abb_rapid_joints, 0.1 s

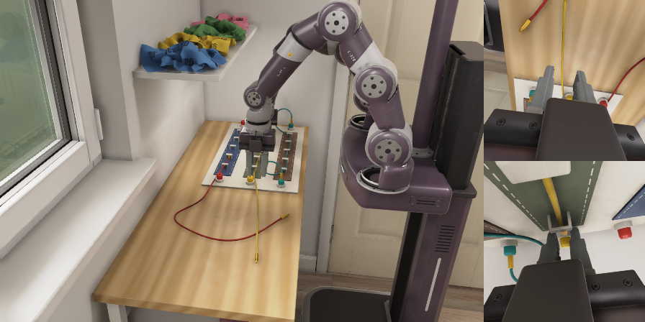R joints 13 31 37 93 -85 43 -28, 423 -432 33, 3 -71 -71, 100 4 0, 19. L joints -11 19 5 120 0 36 100, 392 125 129, 0 0 -100, 100 -1 0, 30. Torso joints 646. Base. Camera 271 1200 713, 13 -88 -46, -99 -15 0
T_ROB_R: MoveAbsJ [13.4,30.7,36.6,93.0,-85.2,43.2,-27.9], vmax, fine, tool0;
T_ROB_R: g_MoveTo 18.7;
T_ROB_L: MoveAbsJ [-10.8,19.3,4.6,119.7,0.1,36.4,100.1], vmax, fine, tool0;
T_ROB_L: g_MoveTo 29.8;
Set_torso [646.2];
Set_base [0.0,0.0,0.0];

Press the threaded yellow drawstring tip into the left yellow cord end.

T_ROB_R: MoveAbsJ [13.4,31.2,36.9,92.6,-85.6,43.2,-27.3], vmax, fine, tool0;
T_ROB_R: g_MoveTo 17.2;
Set_base [-0.1,-0.1,0.0];
